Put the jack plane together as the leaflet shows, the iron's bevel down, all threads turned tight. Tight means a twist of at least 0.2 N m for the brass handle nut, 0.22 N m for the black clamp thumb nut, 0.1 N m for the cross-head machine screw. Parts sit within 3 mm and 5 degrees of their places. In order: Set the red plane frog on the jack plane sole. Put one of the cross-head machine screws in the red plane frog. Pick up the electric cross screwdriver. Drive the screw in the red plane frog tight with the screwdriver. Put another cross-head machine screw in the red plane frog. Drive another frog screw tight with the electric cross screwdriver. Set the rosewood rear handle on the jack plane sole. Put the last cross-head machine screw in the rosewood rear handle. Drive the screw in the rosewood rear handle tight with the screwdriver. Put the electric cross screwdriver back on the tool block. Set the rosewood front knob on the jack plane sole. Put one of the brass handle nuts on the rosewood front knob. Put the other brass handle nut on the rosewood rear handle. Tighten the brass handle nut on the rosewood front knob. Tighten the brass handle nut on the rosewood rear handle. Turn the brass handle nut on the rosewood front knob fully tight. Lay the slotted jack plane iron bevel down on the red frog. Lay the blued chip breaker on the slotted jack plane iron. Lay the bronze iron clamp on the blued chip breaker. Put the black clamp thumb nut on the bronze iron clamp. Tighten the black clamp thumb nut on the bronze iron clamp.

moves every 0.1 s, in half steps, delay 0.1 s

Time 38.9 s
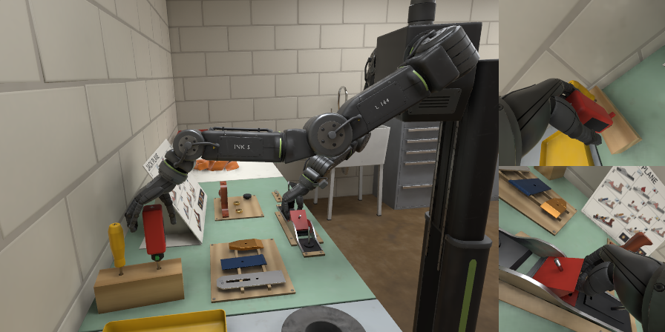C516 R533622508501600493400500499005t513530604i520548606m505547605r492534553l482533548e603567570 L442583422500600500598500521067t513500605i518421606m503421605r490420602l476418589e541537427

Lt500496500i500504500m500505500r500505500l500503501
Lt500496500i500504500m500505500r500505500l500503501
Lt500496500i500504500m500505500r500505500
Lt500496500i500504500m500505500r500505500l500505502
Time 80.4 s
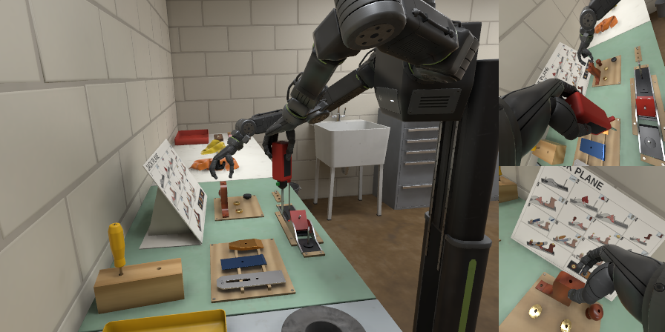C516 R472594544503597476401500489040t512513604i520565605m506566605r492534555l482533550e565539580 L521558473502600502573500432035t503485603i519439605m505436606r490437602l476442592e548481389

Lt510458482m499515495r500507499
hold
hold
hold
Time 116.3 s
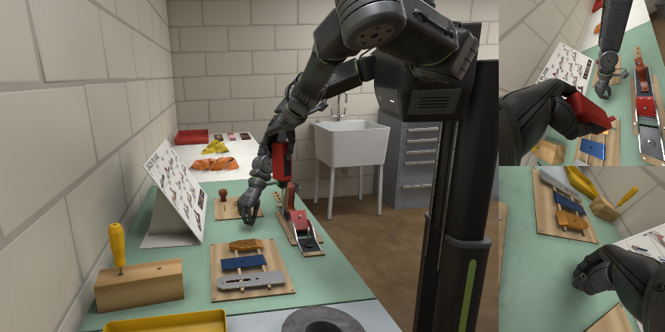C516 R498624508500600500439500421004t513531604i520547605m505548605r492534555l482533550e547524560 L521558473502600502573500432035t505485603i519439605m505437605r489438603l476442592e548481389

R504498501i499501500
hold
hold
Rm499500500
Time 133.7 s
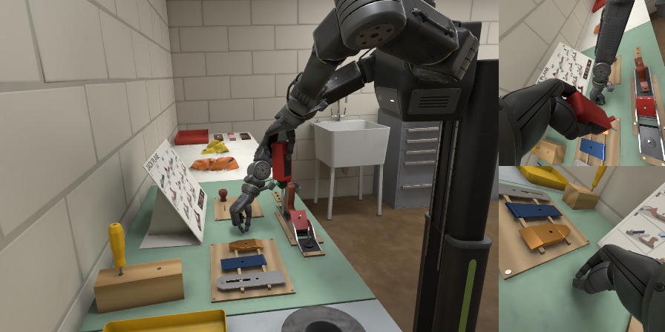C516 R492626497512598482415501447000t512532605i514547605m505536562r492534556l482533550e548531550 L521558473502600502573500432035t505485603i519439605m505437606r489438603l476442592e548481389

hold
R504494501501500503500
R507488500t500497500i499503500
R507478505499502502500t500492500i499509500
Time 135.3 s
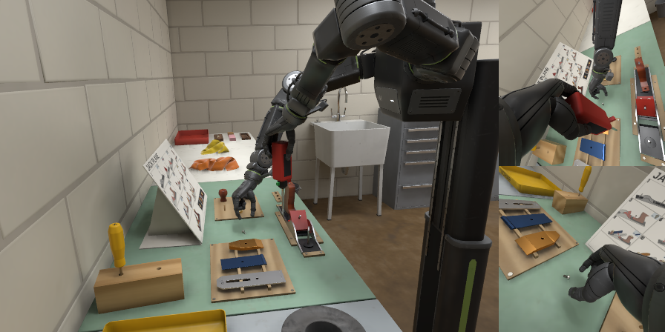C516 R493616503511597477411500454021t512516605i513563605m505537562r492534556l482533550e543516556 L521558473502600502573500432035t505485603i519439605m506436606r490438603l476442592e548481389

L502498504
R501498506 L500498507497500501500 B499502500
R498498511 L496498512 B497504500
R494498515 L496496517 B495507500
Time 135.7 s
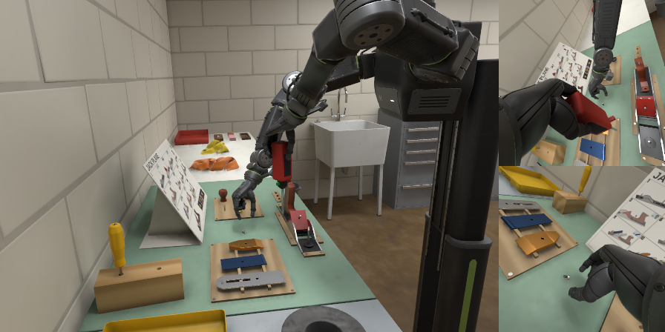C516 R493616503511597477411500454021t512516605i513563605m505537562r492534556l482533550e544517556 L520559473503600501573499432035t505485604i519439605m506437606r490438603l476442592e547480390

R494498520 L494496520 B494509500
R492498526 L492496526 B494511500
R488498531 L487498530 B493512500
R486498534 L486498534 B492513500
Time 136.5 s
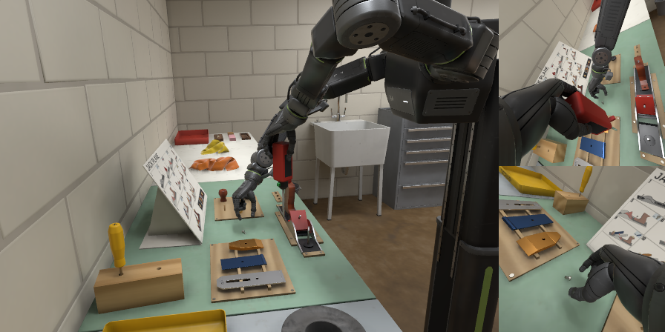C516 R494616502511597477411500454021t512516605i513563605m505537562r492534556l482533550e554524555 L521558472502600501573499432035t506485604i519439605m506437606r490438603l476442592e546480389

R487498533 L486496531 B493512500
R490500529 L488498528 B494510500
R493498524 L490496525e488492531 B495508500
R494498520 L494498520e491494523 B496506500
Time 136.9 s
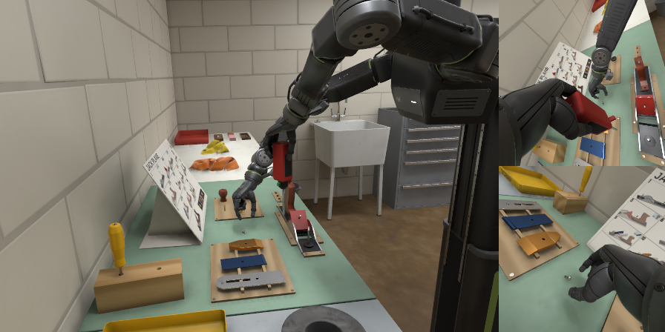C516 R493616502511597477411500454021t512516605i513563605m505537562r492534556l482533550e559527553 L521559472502600502573499432035t506485604i519439605m506437606r490438603l476442592e546480389

L497496515
R500498507
hold
hold
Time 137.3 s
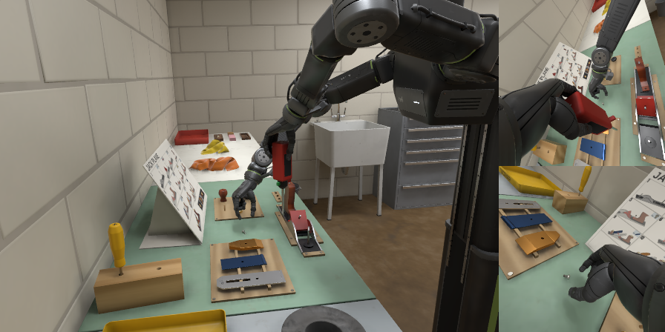C516 R493617504511597477411499454021t512516605i513563605m505537562r492534556l482533550e560528553 L520558473502600501573499432035t506485604i519439605m506437606r490438603l476442592e546480390

hold
hold
hold
Re506512499
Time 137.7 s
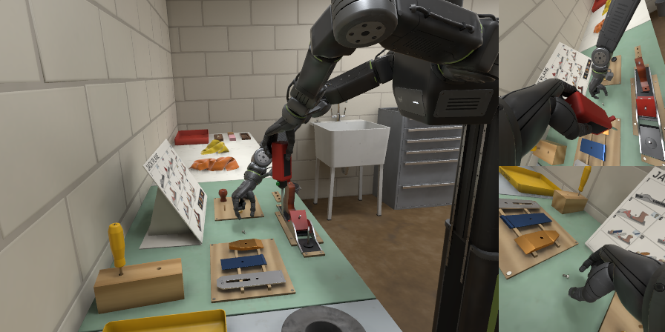C516 R493617504511597477411499454021t512516605i513563605m505537562r492534556l482533550e560528553 L520558473502600502573499432035t506485604i519439605m506437606r490438603l476442592e546480390

Re512522504
Re520534506
Re525542505
R504498501e529548503
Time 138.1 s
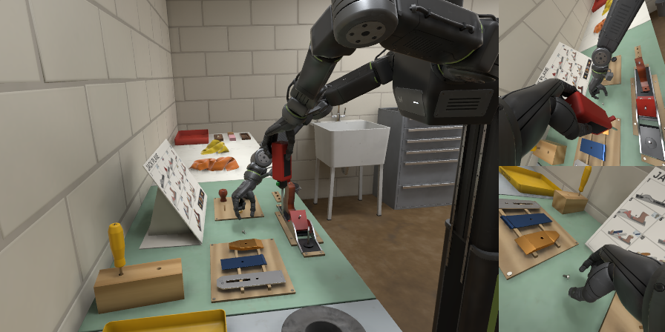C516 R493616503511597477411499454021t512516605i513563605m505537562r492534556l482533550e562532554 L520558473502600502573499432035t506485604i519439605m506437606r490438603l476442592e546480390

Re532552500
Re534554497
Re534556489
Re533556484
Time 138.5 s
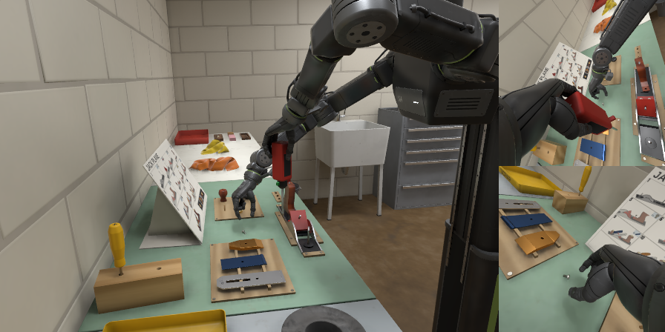C516 R493616503511597477411499454021t512516605i513563605m505537562r492534556l482533550e568540554 L520558473502600502573499432035t506485604i519439605m506437606r490438603l476442592e546480390

Re533554477
R506492502500502500500e532546481
R511478505498504499500e527530499
R517456517497508498500e526510530
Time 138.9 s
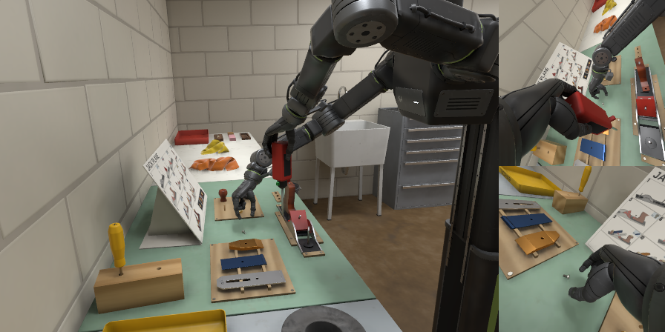C516 R493616504512597477411500454021t512516605i513563605m505537562r492534556l482533550e573547552 L520558473502600502573499432035t506485604i519439605m506437606r490438603l476442592e546480390

R523430533494512498500
R533412552492516497500
R546406563492520497500
R561412574492522497500
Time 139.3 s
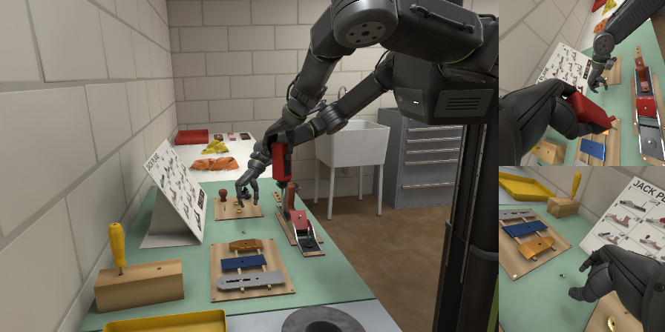C516 R497604510511596473408499462021t512516605i513563605m505537562r492534556l482533550e580546564 L520558473502600502573499432035t506485604i519439605m506437606r490438603l476442592e546480390

R575422581493526495500
R586434586493528495500
R593442591495528497500
R595452587494528498500
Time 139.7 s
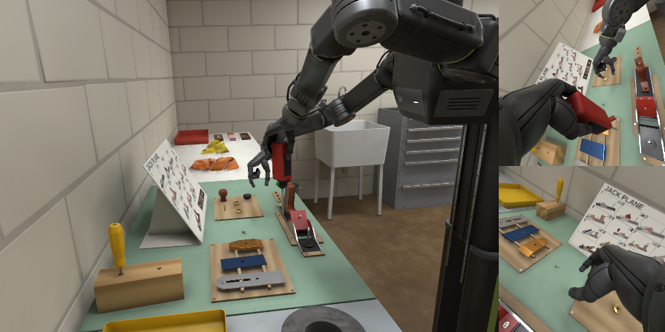C516 R509592524507595469403500476021t512516605i513563605m505537562r492534556l482533550e593540580 L520558474502600502573499432035t506485604i519439605m506437606r490438603l476442592e546480390

R596464579496524499500
R596482566497518498500
R593500552
R582512537497506498500
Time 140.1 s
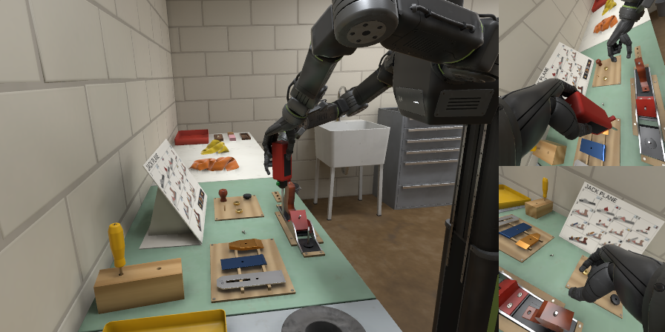C516 R524588536503594467401499488021t512516605i513563605m505537562r492534556l482533550e609532591 L521558474502600501573499432035t506485604i519439605m506437606r490438603l476442592e546480390

R563516524498502499500
R543512512
hold
hold
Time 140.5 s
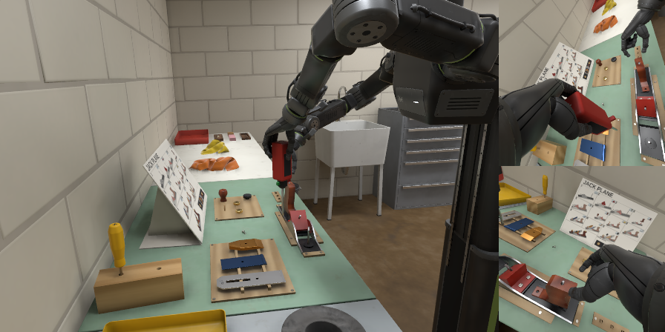C516 R532591539503594466401499489021t512516605i513563605m505537562r492534556l482533550e615528594 L521558474502600501573499432035t506485604i519439605m506437606r490438603l476442592e546480390

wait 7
R501500498
hold
R502500497
hold
hold
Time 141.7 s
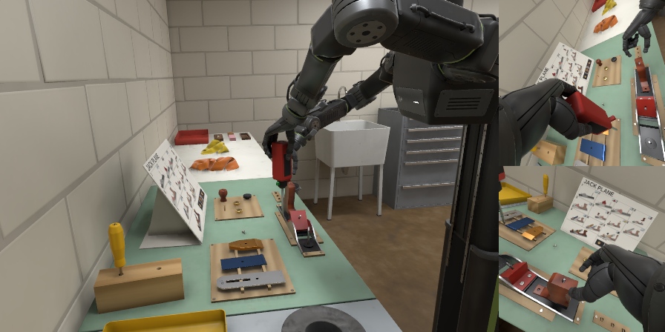C516 R532591539504594466401500489021t512516605i513563605m505537562r492534556l482533550e615528594 L520558474502600501573499432035t506485604i519439605m506437606r490438603l476442592e546480390

hold
R501504498
R501512498
R504526498
R506536499
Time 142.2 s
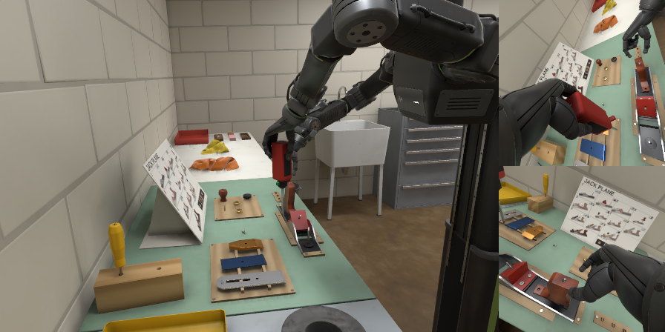C516 R532593539504594466401500489021t512516605i513563605m505537562r492534556l482533550e615529594 L520558474502600501573499432035t506485604i519439605m506437606r490438603l476442592e546480390

R506538499
R506534499500502500500
R506526499
R507518497
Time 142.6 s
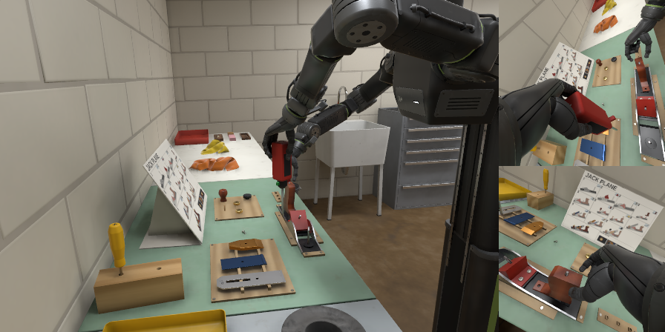C516 R532599539504594466401500489021t512516605i513563605m505537562r492534556l482533550e615532593 L520558474502600501573499432035t506485604i519439605m506437606r490438603l476442592e546480390

R508510498
R508504498
R508500498
hold
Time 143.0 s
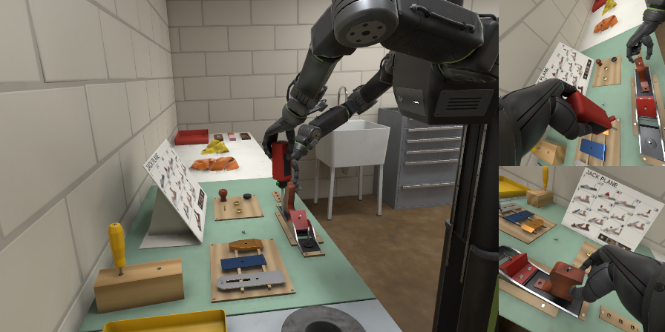C516 R533600539504594466401500489021t512516605i513563605m505537562r492534556l482533550e615533592 L520558474502600501573499432035t506485604i519439605m506437606r490438603l476442592e546480390

R506498499
Ri500499500
hold
hold
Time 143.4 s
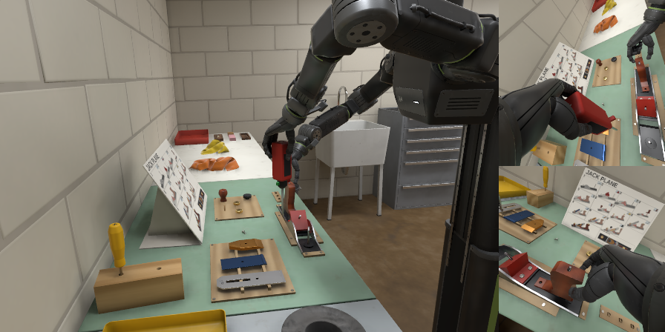C516 R533600539504594466401500489021t512516605i513563605m505537562r492534556l482533550e616532592 L520558474502600501573499432035t506485604i519439605m506437606r490438603l476442592e546480390

hold
Ri500498500
hold
hold
hold
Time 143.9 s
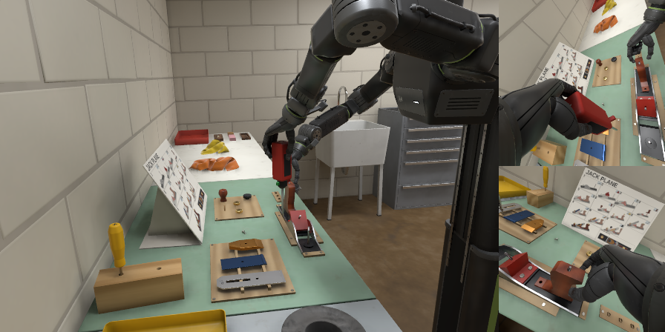C516 R533600539504594466401500489021t512516605i513563605m505536562r492534556l482533550e616532592 L520558474502600501573499432035t506485604i519439605m506437606r490438603l476442592e546480390

R504498498
hold
R506498499
R506498499i500498500
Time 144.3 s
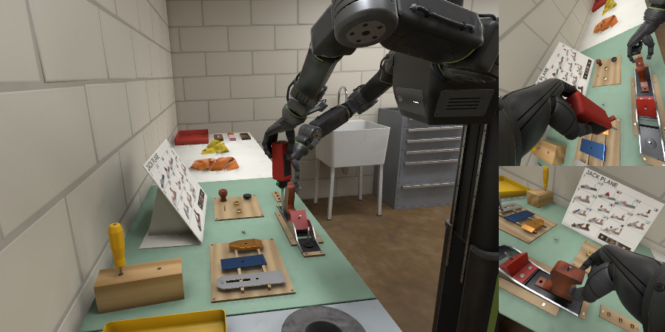C516 R534600539504594466401500489021t512516605i513563605m505536562r492534556l482533550e616532593 L520558474502600501573499432035t506485604i519439605m506437606r490438603l476442592e546480390

hold
hold
hold
R504498498
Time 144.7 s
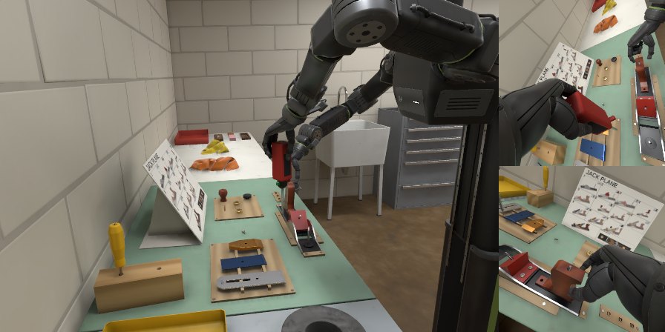C516 R534600539504594466401500489021t512516605i513563606m505536562r492534556l482533550e616532593 L520558474502600501573499432035t506485604i519439605m506437606r490438603l476442592e546480390

hold
hold
Ri500497499
hold
